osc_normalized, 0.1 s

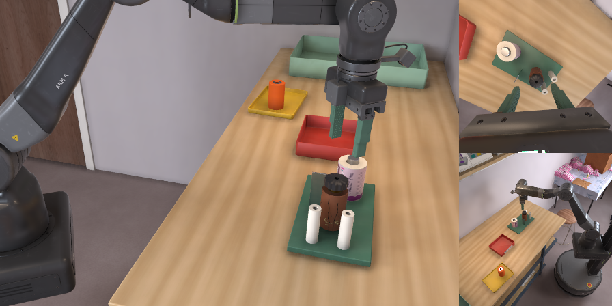R 675 -220 981, -1 0 -100, 5 -100 0, 65. Base. Camera 253 -861 1372, 26 83 -49, 95 -30 0

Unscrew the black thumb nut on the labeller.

[-0.008, -0.004, -0.056, 0.000, 0.000, -0.028, -0.18, 0.000, 0.000, 0.000]
